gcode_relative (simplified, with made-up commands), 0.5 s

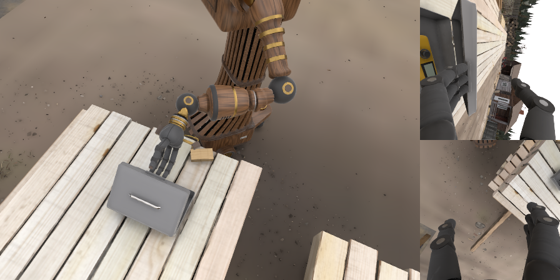R 664 22 1346, 0 0 -100, 0 100 0, 126, tips 0 -75 145, 23 74 147, 0 74 147, -23 74 147. L 575 638 1034, 68 68 -27, 19 19 96, 81, tips 0 49 145, 23 -49 147, 0 -49 147, -23 -49 146. Camera 650 1061 1853, -28 -47 -84, -92 39 9

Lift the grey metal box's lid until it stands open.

T1 G91 G1 X-1.4 Y1.2 Z-0.1 A0.0 B0.0 C0.1 S126.1
T2 G91 G1 X64.3 Y67.4 Z35.3 A-9.7 B9.6 C-0.4 S79.9
T2 M100 (ring) 0.0 1.5 -0.2
